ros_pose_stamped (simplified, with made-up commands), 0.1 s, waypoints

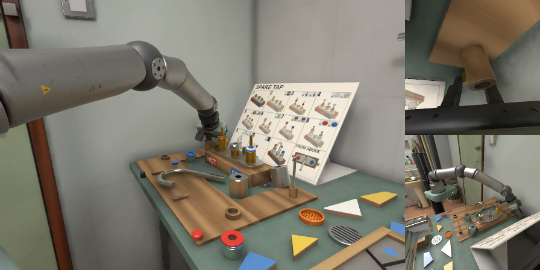R 878 151 25, 57 21 -79, -16 98 15, 36. Base. Camera 76 -345 285, 80 56 -23, 56 -82 -4
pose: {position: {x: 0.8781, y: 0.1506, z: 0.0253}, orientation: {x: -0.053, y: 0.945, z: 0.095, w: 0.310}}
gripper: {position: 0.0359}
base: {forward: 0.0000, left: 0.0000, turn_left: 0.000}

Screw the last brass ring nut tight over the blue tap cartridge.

pose: {position: {x: 0.8781, y: 0.1506, z: 0.0370}, orientation: {x: -0.053, y: 0.946, z: 0.095, w: 0.305}}
gripper: {position: 0.0257}
base: {forward: -0.0003, left: -0.0004, turn_left: 0.000}
